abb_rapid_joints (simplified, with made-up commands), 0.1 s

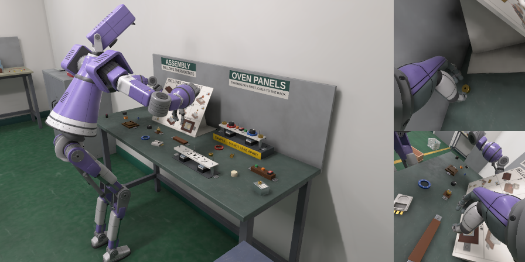R joints 53 67 -33 103 104 -77 -68, 406 -272 907, 0 0 -100, 0 100 0, 37, tips 15 21 124, 24 73 125, 6 73 125, -10 40 66. L joints 71 30 -44 68 66 -58 -34, 625 162 840, 7 2 -100, -65 76 -3, 35, tips 15 -22 124, 24 -72 125, 6 -72 125, -10 -40 66. Torso joints 447. Base. Camera -566 -1580 1493, 60 71 -37, 76 -65 0
T_ROB_R: MoveAbsJ [52.8,66.7,-33.3,103.1,103.7,-76.9,-68.5], v10, fine, tool0;
T_ROB_R: g_MoveTo 37.3;
T_ROB_R: Set_thumb [14.7,20.6,124.4];
T_ROB_R: Set_index [24.1,72.6,125.0];
T_ROB_R: Set_middle [6.0,73.4,125.4];
T_ROB_R: Set_ring [-10.2,40.5,65.9];
T_ROB_L: MoveAbsJ [71.2,30.2,-43.5,68.2,66.0,-57.8,-34.1], v10, fine, tool0;
T_ROB_L: g_MoveTo 34.8;
T_ROB_L: Set_thumb [14.9,-22.0,124.4];
T_ROB_L: Set_index [23.8,-72.0,125.4];
T_ROB_L: Set_middle [6.3,-71.6,125.2];
T_ROB_L: Set_ring [-10.0,-40.3,66.0];
Set_torso [446.6];
Set_base [0.0,0.0,0.0];

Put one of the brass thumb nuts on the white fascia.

T_ROB_R: g_MoveTo 37.5;
T_ROB_R: Set_thumb [14.8,20.0,124.4];
T_ROB_R: Set_middle [5.9,73.4,125.3];
T_ROB_R: Set_ring [-10.2,40.5,66.0];
T_ROB_L: MoveAbsJ [71.1,29.8,-43.6,67.3,66.0,-57.3,-34.6], v40, fine, tool0;
T_ROB_L: g_MoveTo 34.4;
T_ROB_L: Set_thumb [15.0,-21.9,124.4];
T_ROB_L: Set_index [23.6,-71.5,125.2];
T_ROB_L: Set_middle [6.3,-72.2,124.9];
T_ROB_L: Set_ring [-10.0,-40.3,66.7];
Set_base [-0.1,-0.1,0.0];
